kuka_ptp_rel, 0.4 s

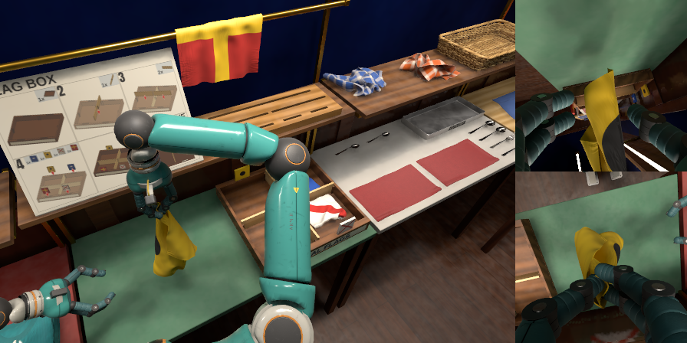R joints 127 62 -72 99 121 -104 -10, 416 -125 1183, 0 1 -100, 18 98 1, 0, tips 0 -5 146, 12 2 147, -12 7 147. L joints 74 78 -67 124 112 -27 -145, 426 66 964, 16 -82 -55, 96 0 28, 50, tips 0 34 145, 12 -33 147, -12 -33 147. Torso joints 454. Base. Camera -103 -87 1795, 61 -35 -71, -49 -87 2

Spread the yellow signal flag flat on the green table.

L: GRIP(49.8)
